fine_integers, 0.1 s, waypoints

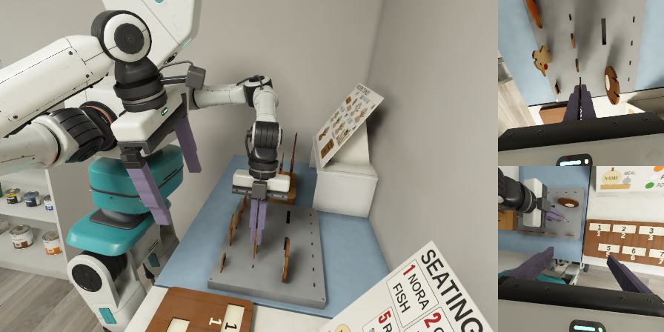R 314 -295 280, 17 26 -95, 3 -97 -25, 128. L 433 -129 86, 2 -12 -99, 100 7 1, 3. Base. Camera 529 -724 531, -19 90 -39, 97 24 7
31383,-29458,28024,-28720,-52,-2493,12800,43307,-12939,8624,20778,22264,-1181,330,0,0,0

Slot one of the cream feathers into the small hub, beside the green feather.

31415,-29378,28003,-28797,-36,-2409,12800,43197,-9076,14435,20854,22344,-1161,25,15,-1,4
